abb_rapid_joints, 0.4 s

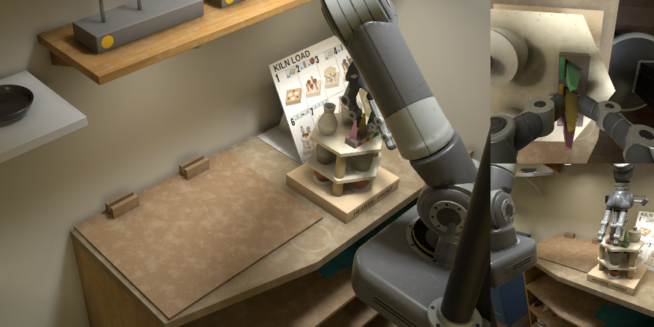R joints -21 35 -68 113 18 70 97, 456 -256 236, -3 0 -100, -100 1 3, 9, tips 0 -18 176, 30 95 176, 0 15 178, -30 108 171. Torso joints 857. Base. Camera -350 920 1163, 58 -55 -60, -69 -73 1
MoveAbsJ [-21.2,35.3,-67.9,112.9,17.6,70.2,97.5], vmax, fine, tool0;
g_MoveTo 9.2;
Set_thumb [0.0,-17.6,175.5];
Set_index [30.3,95.5,176.2];
Set_middle [0.0,14.9,177.8];
Set_ring [-30.3,107.6,170.6];
Set_torso [857.2];
Set_base [0.0,0.0,0.0];

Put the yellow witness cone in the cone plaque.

MoveAbsJ [-20.4,36.3,-66.8,113.3,19.2,69.0,97.0], vmax, fine, tool0;
g_MoveTo 0.0;
Set_thumb [0.0,-9.4,172.6];
Set_index [30.3,95.4,176.3];
Set_middle [0.0,1.9,172.9];
Set_ring [-30.3,108.2,169.7];
Set_base [-0.2,0.0,0.0];
